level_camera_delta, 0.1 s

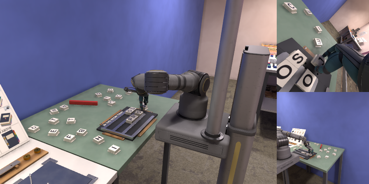R 47 545 1200, 0 100 0, 45 0 89, 20, tips 13 16 104, 12 61 105, 5 37 54. Base. Camera 587, 1 35 93, 100 -3 0

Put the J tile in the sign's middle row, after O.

R499515499500500500499t500500501i501500500m500500499 B500500500
